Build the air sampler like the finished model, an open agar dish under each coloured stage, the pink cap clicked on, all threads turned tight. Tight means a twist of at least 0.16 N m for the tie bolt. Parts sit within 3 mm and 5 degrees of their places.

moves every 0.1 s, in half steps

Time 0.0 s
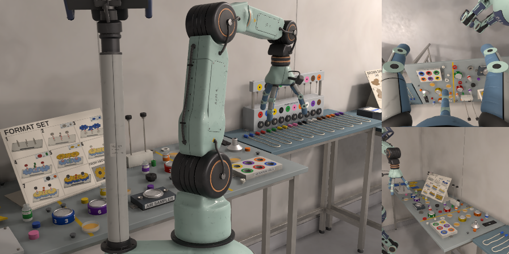C516 R572584605501600499400501501142t500418647i571541647m429541647e514511541

hold
B501499502
B504496506
B509491512
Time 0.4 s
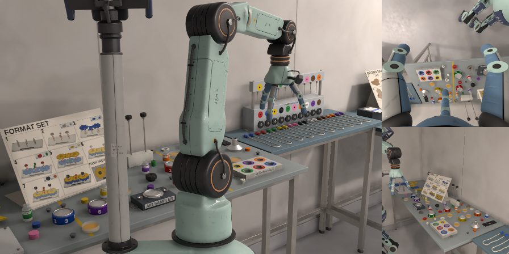C516 R571584607501600500400501500142t500418647i571541647m429541647e515511542

B514486518
B518482523
B521479528
B525476533
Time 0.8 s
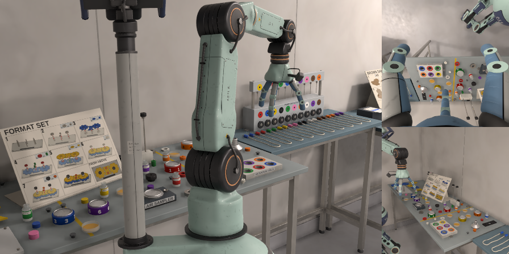C516 R573584620501600500400501492142t500418647i571541647m429541647e521511550

B529473538
B532470542
B534468545
B536466547
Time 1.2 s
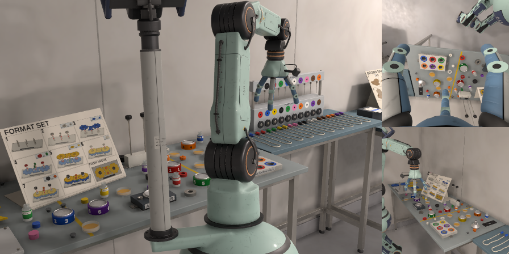C516 R574584643501600500402501479142t500418647i571541647m429541647e531511565

B537465548
B538465549
B538465550
B538465550
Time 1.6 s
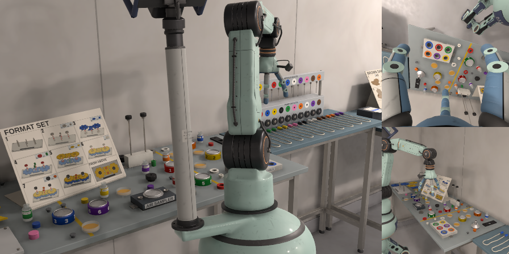C516 R571584669501600500407501464142t500418647i571541647m429541647e540511585

B537465549
B535467546
B533469543
B530471539
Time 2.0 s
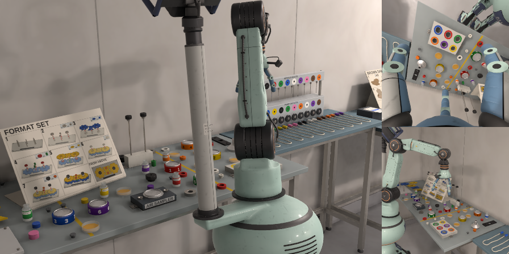C516 R564584692501600500412501452142t500418647i571541647m429541647e545511605

B527473537
B524477532
B521481527
B516484522
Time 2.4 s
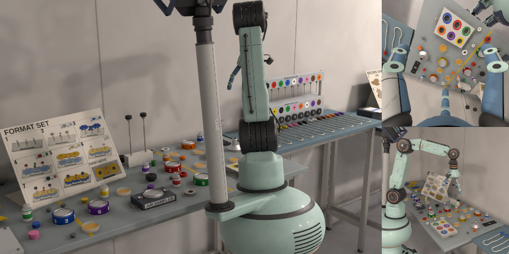C516 R558584707501600500417501444142t500418647i571541647m429541647e547511620

B511488516
B507492510
hold
hold
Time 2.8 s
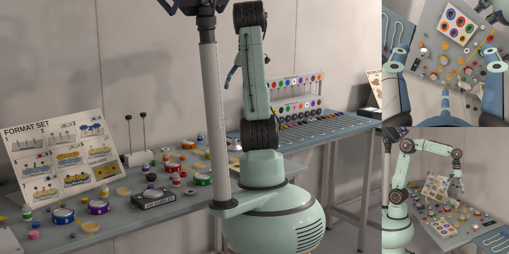C516 R557584711501600500419501442142t500418647i571541647m429541647e548511625

hold
hold
hold
hold
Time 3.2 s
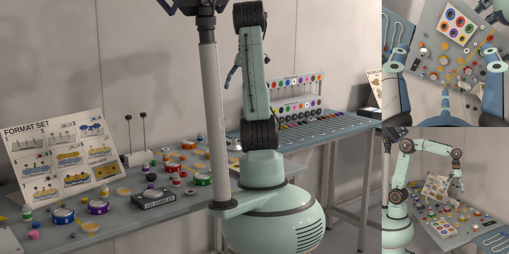C516 R557584710501600500419501442142t500418647i571541647m429541647e548511624

hold
hold
R491514507500504500500t500511500i491495500m509495500
R478532517500508500500t500512500i490494500m510494500
R463552525500510500500t500511499i491495499m509495499
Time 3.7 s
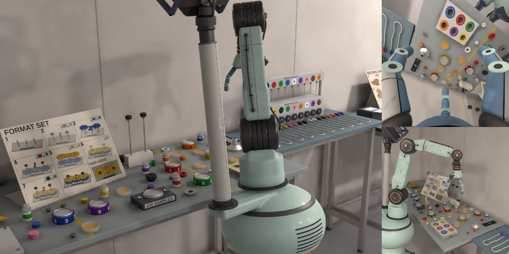C516 R554588712501600500417501444130t500427647i563536647m437536647e548511626

R454564532500510500500t500507499i491495499m509495499
R448570534500510500500t500506500i490495500m510494500
R447572536500510500500t500505500i489494500m511494500
R447572536502508501500t500506500i489494500m511494500
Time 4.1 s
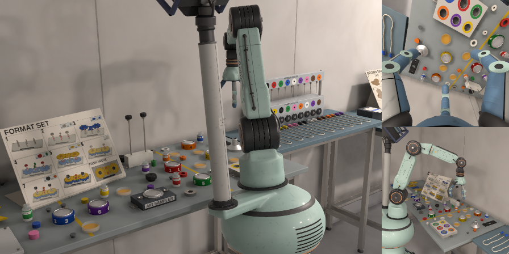C516 R544602719501600499413501451107t500436647i552530647m448530647e546515637

R449572537501508503500t500507500i490494500m510494500
R450572535501510503500t500508500i490494500m510494500
R448574534502510501500t500508500i496497500m504497500
R448572534502510501500t500509500i496497500m504498500
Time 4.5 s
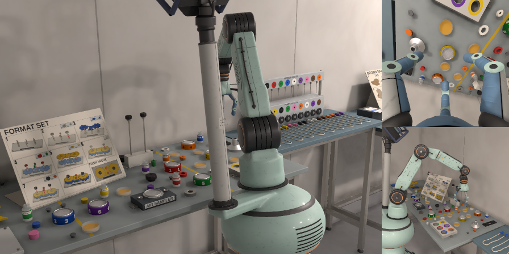C516 R532618727501600500410500457084t500445647i541524647m459523647e542521648

R448572534500510500500t500509500i496498500m503498500
R450572535500508500500t500505500i499499500m501499500
R449572537502508501500t500507499i488493498m513493498
R448572534501510503500t500504500i499499500m502499500
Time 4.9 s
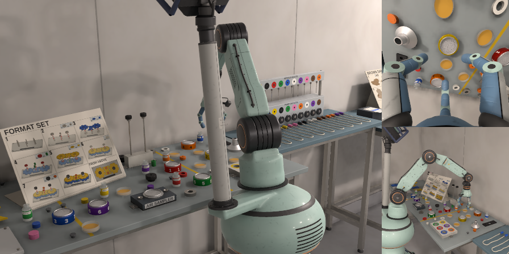C516 R521634735501600499407501463071t500454646i537521646m463521646e536530661

R448570534501510503500t500510499i489494498m511494498
R454566532502510501500t500501501i504503501m496503501
R457560529502510501500
R469544522502508501500
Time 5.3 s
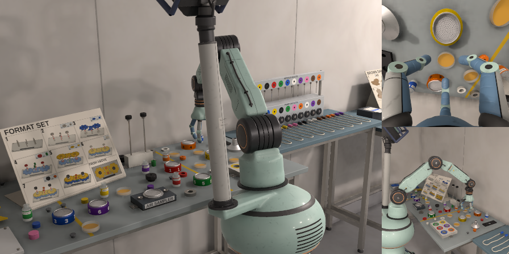C516 R511649742500600500404500470065t500459647i534520646m466520646e530542671

R481526514502506501500
R491514507502506501500
R495508502m499500500
hold
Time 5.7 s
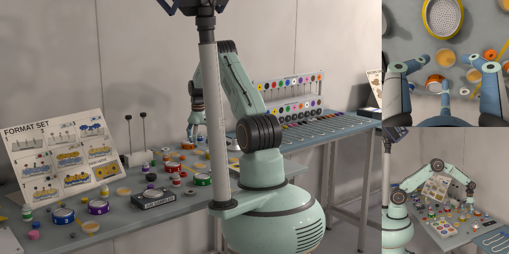C516 R508653744500600500403500474069t500457647i537522647m463522647e529545673

hold
hold
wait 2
R502520501498500499500
R502542501t500506500i495497500m505497500
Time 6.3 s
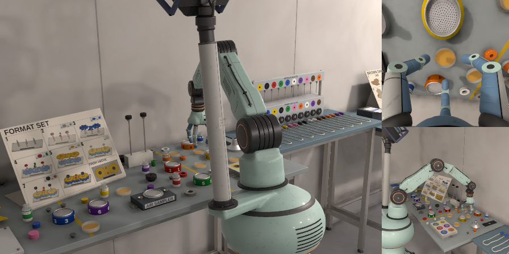C516 R508655744500600500403500474070t500457647i537522647m463521647e529546674

R502548501i491494500m509495500
R500540500t500506500i496497500m505497500
R500522500t500506500i495497500m505497500
R500506500t500504499i496498499m503498499
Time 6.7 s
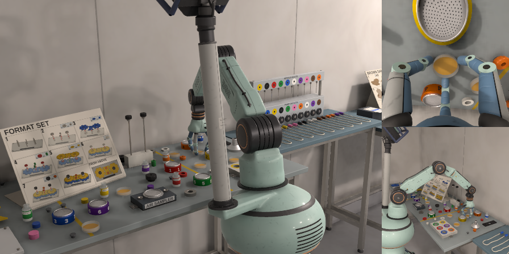C516 R508663744500600499403500474055t500465647i531518647m470518647e528551676

Rt500507498i491495498m508495498
Rt500503499i498499499m503498499
Rt500506499i494497498m507496498
Rt500509498i490494497m511494497
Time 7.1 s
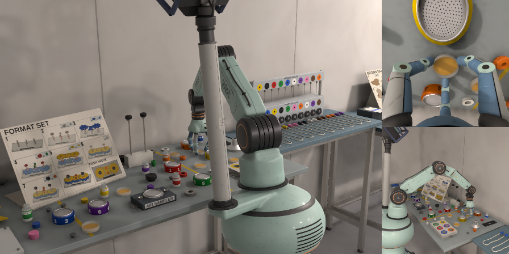C516 R508663744500600500403500474051t500467646i529517646m471517646e528550676

Rt500510497i488493496m512493496
hold
hold
R500476500
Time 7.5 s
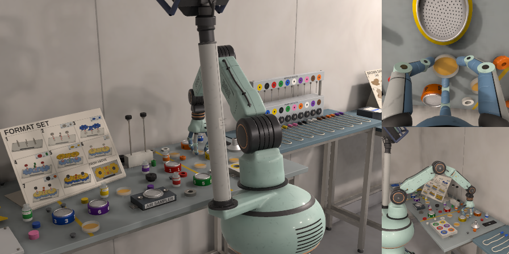C516 R508663744500600500403500474049t500468646i529516646m472517646e528550676

R499452497
R498438488
R492438477500502500500
R484448452500504500500
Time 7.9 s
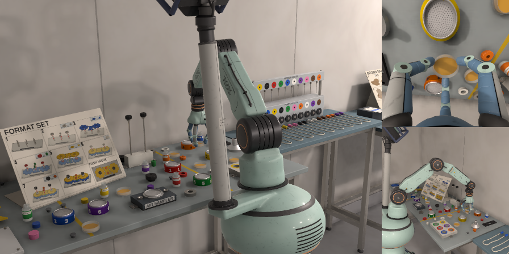C516 R507651742500600500403500475049t500468646i529516646m472517646e529543671

R475462426
R470474409498504499500
R468482402
R467490399497504501500
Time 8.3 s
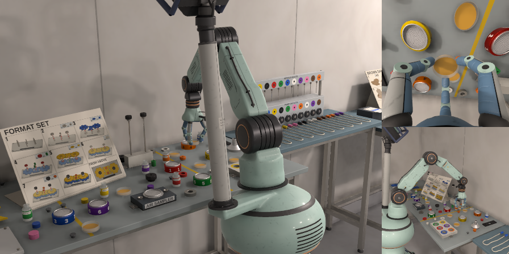C516 R501645723500600500403500478049t500468646i529516646m472517646e528531658

R465496398
R465500398500504500500
R465500398500504500500
R467498399498504499500
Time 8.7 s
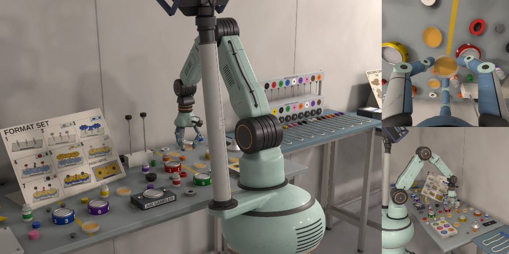C516 R493644701500600501402500480049t500468646i529516646m472517646e527523646

R467498399
R467500399497504501500
R468500397497504501500
R465500398
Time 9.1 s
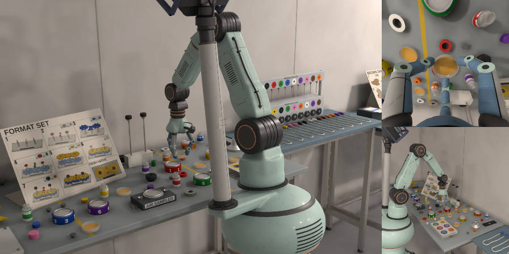C516 R486644678500600500401500483049t500468646i529516646m472517646e527518635

R465500398498504499500
R465500398
R466500396497504501500
R465500398497504501500
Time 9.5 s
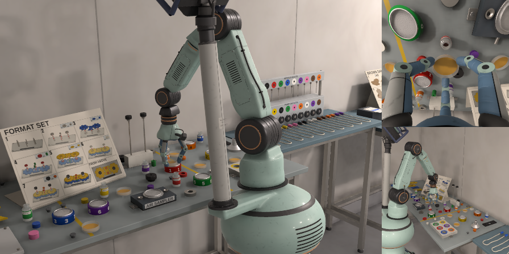C516 R479644656500600500401500486049t500468646i529516646m472517646e527515626

R465500398
R465504398498504499500
R467508399
R467512403499504502500
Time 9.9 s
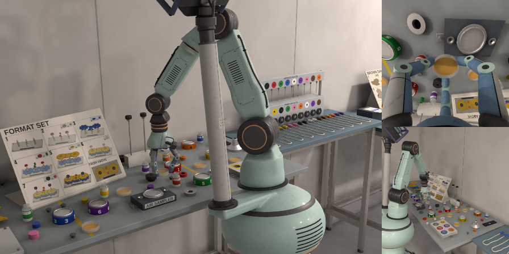C516 R471645634501600500401501488049t500468646i529516646m472517646e524515621

R471514411499504502500
R478512434497504501500
R484508461t500508498i488495496
R491504481
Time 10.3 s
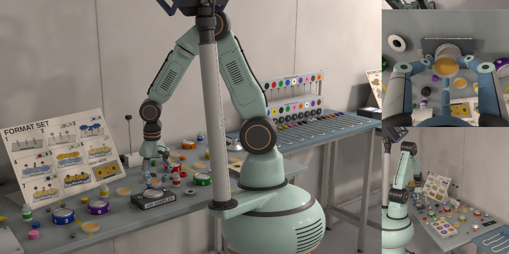C516 R467647619500600500400500491049t500468646i528517646m472517646e519516617

R496502489
hold
hold
hold
hold
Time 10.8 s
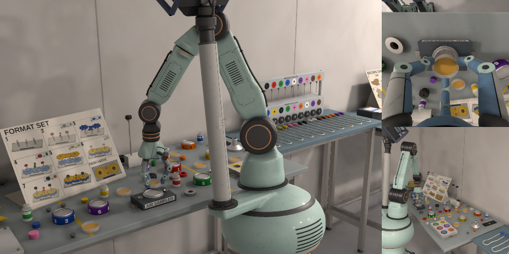C516 R466647618500600500400500491049t500468646i528517646m472516646e519516617

hold
R499516502
R498530504
R498530504
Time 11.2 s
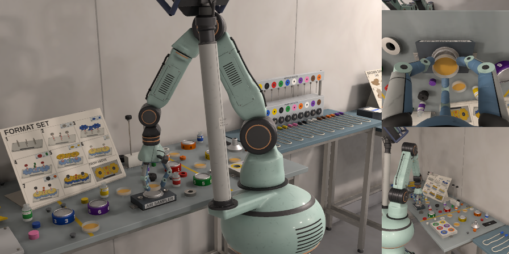C516 R466651618500600500400500491049t500468646i528517646m472516646e516517617

R500524500
R500518500
R500514500i489494496
R500510500
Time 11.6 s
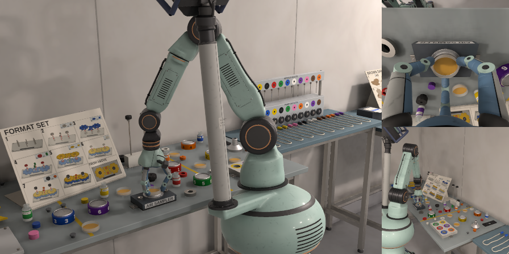C516 R466655618500600500400500491049t500468647i528517646m472516646e512519618

R500508500
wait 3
Rt500504499i495497499m506497499
Rt500501500i499500500m501500500
Rt500498500i502501500m498501500
Rt500497500i503502500m497501500
Rt500497500m498501500
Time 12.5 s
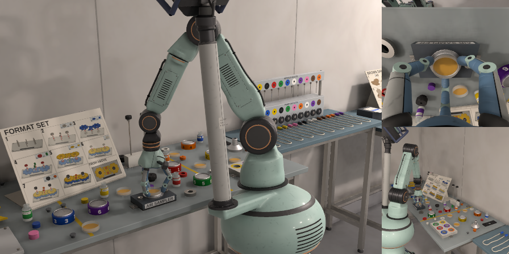C516 R466656618500600500400500491054t500466647i530518646m470517646e512520618

Ri501501500
hold
Rt500499500
hold
Rm499501500
hold
Ri501500500
hold
R494490498500506500500t500488500i511506500m490506500
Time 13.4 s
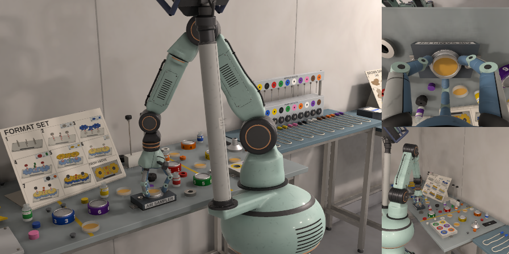C516 R466656618500600500400500491058t500463647i532519646m468519647e512520618

R485472494500516500500t500485500i513507500m487507500
R464460487500522500500
R440460478500522500500
R419470470501522498500
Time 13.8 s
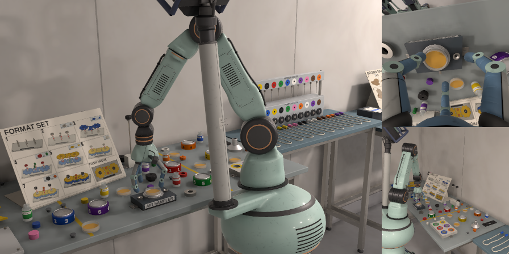C516 R458649615500600500400500505086t500449647i544525646m456525647e513519616

R408480467500524500500i501501500
R402496465500524500500
R405512463500522500500
R408524465499522502500
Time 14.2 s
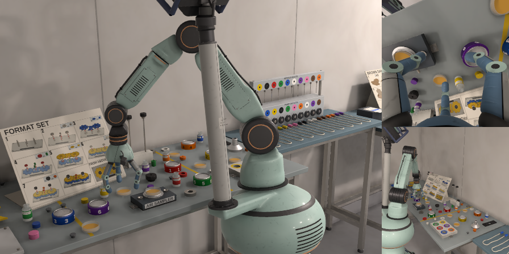C516 R437647608501600500403501523087t500448647i545526646m455526647e500526612

R415532470499522502500
R432532475499522502500
R454526485499520502500
R473516491499516502500
